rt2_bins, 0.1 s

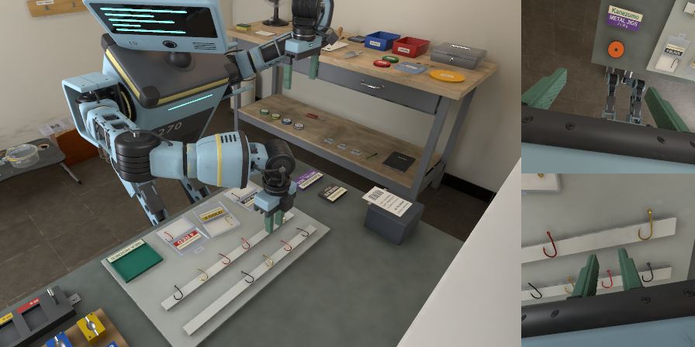R 613 -78 48, 0 1 -100, -3 100 1, 28. L 429 228 318, 0 0 -100, 0 -100 0, 110. Base. Camera 1045 -602 687, -56 60 -57, 72 69 2

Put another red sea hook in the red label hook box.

0 136 126 128 127 129 126 190 128 128 128 128 128 128 0 128 128 128
